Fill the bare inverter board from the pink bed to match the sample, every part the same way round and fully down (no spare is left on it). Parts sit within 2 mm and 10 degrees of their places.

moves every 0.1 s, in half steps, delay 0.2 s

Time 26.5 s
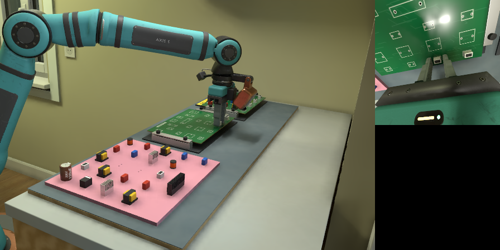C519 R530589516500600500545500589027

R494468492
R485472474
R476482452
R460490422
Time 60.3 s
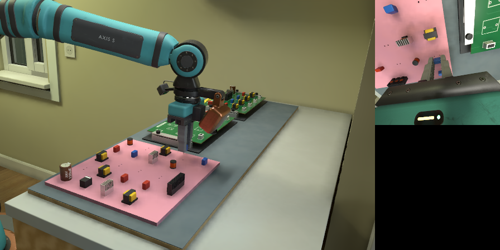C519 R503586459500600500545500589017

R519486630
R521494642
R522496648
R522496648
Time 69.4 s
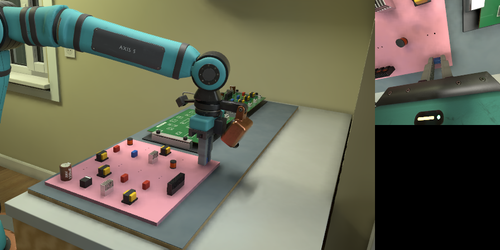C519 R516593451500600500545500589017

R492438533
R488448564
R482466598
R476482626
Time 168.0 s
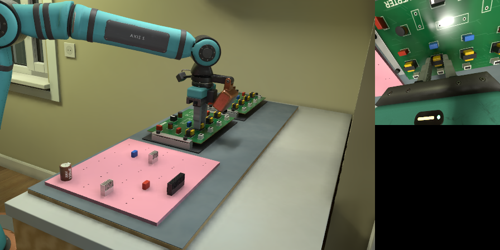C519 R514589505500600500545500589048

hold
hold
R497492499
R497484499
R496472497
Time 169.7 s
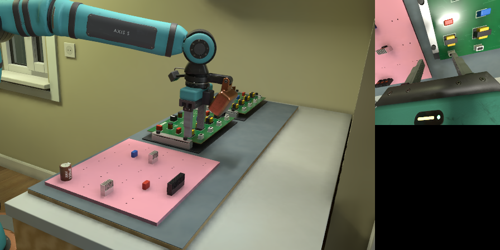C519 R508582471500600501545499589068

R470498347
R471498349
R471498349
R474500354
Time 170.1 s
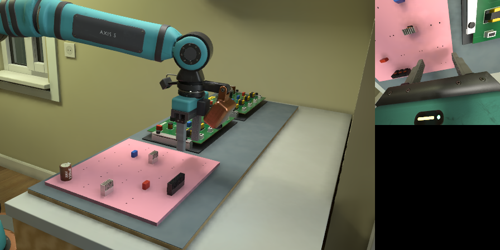C519 R504582447500600501545499589068

R475502367
R479506392
R485506425
R490504458
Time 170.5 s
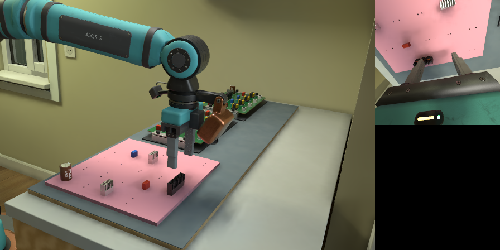C519 R500583427500600501545499589068

R495500480
hold
hold
hold
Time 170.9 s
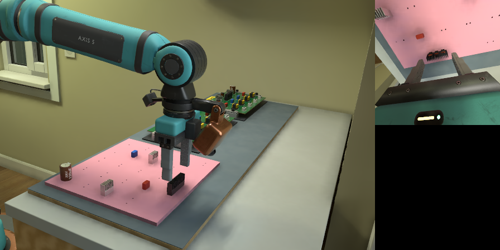C519 R499584418500600500545500589068

hold
hold
R499498503
R500498504
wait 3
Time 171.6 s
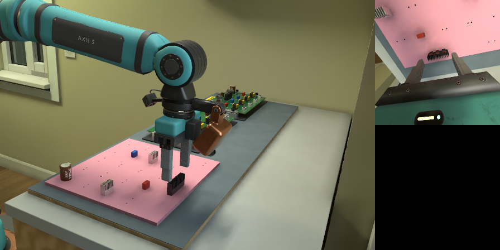C519 R499584417500600500545500589068

R498498501
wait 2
R498508501
R498518501
R498530501
R498538501
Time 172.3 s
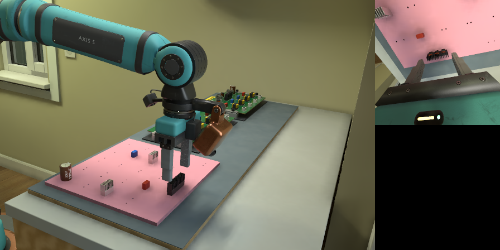C519 R499584417500600500545500589068

R498536501
R498530501
R498518501
R498510501
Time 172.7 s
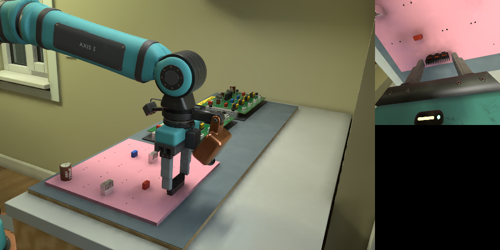C519 R499590417500600500545500589068

hold
hold
hold
R498498501500500500460
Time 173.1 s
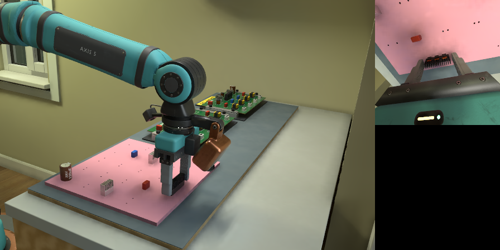C519 R499592418500600500545500589068

R498498501500500500460
R498498501500500500460
R498498501500500500490
R498496501500500500490
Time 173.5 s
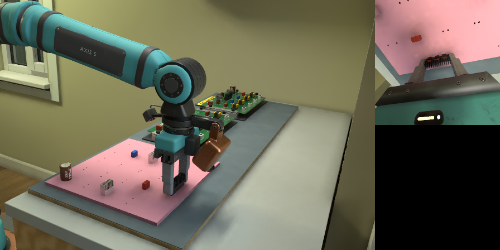C519 R499592418500600500545500589057

R498486501500500500490
R498474501
R498450510
R498434523
R499432552
R501442582
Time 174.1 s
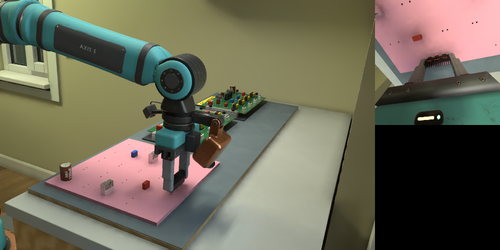C519 R499588418500600500545500589057

R504462614
R505478634
R505490648
R504496650
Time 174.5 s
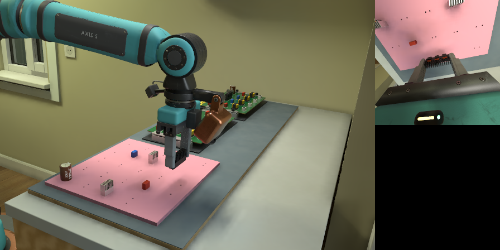C519 R499580428500600500545500589057

R503498653
R503498653
R503498653
R503498653
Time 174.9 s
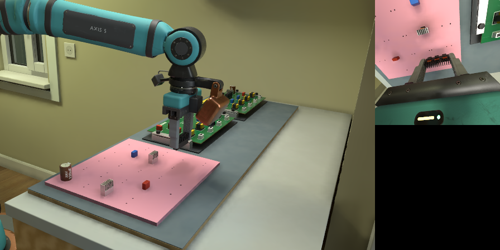C519 R500579451500600499545501589057

R505498652
R505498652
R505498652
R503498653
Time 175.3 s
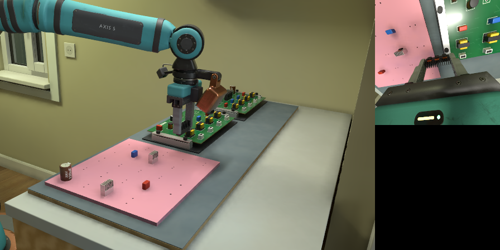C519 R501579475500600499545501589057

R503498653502500499500
R503500648
R504506637
R503512622
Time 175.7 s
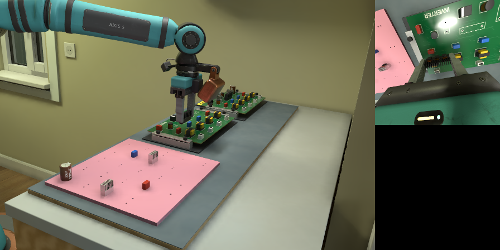C519 R502579499500600499545501589057

R502514589
R500512558
hold
R499504512
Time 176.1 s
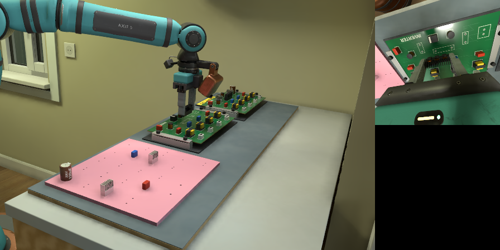C519 R503581519500600499545501589057

hold
hold
hold
R497496499
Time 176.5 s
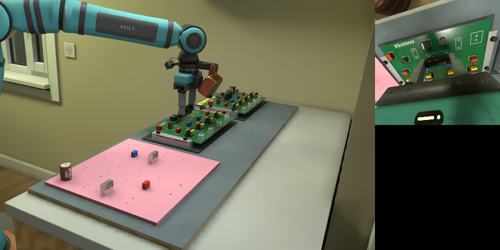C519 R503582523500600500545500589057

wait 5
R496496497
hold
hold
R496502497
R496508497
R496514497
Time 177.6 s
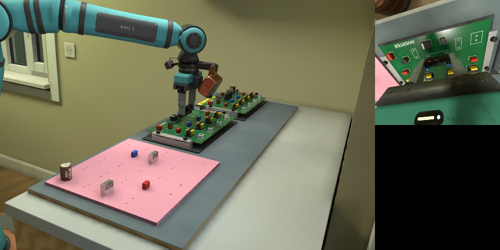C519 R503582522500600500545500589057

R497516499
R499516498
R499514498
R499510498
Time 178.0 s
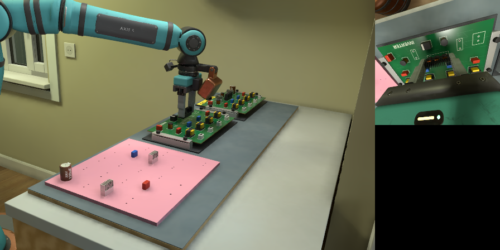C519 R503585522500600500545500589057

R497508499
R497508499
R497508499
R497506499
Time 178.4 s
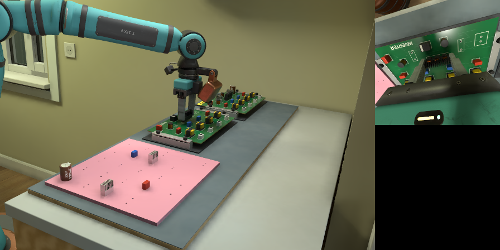C519 R503587522500600500545500589057

hold
hold
R497500499500500500510
R497500499500500500508
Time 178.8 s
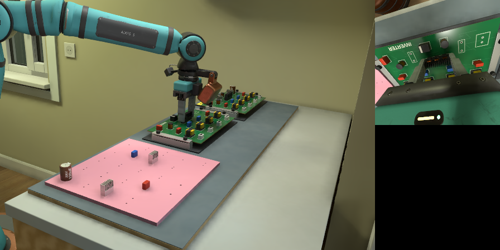C519 R503588522500600500545500589057

hold
hold
R497494499
R497486499
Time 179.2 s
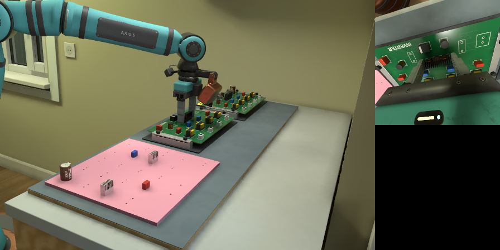C519 R503589522500600500545500589065

R497476499
R496460497
R497450495
R493456481
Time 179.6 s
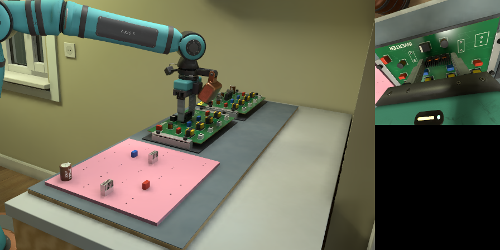C519 R503587522500600500545500589065

R487468462
R477484429
R470492396
R462496371
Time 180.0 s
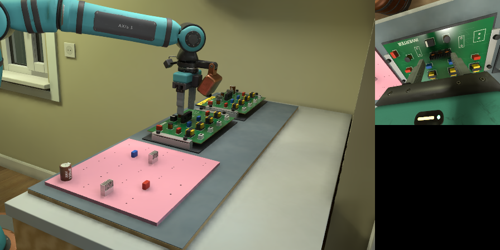C519 R502581519500600500545500589065

R458496360
R456498354
R457496352
R457496352
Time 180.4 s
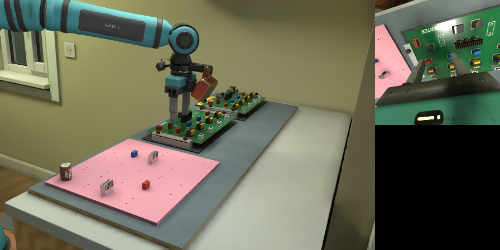C519 R497580500500600501545500589065

R456496350
R456498350
R457500352
R458510362
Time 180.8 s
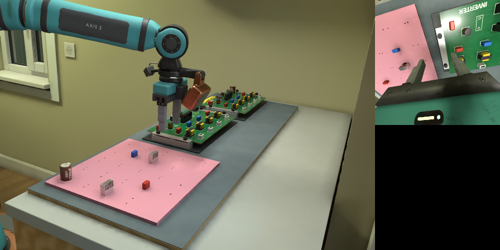C519 R491580477500600501545499589065

R464518379
R473520411
R482518442
R489510470
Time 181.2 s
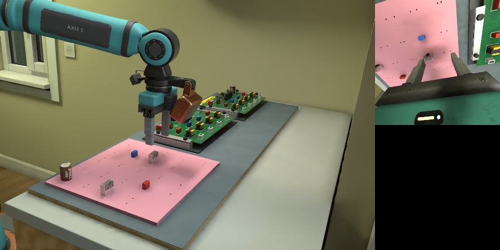C519 R484583454500600501545499589065

hold
hold
hold
hold
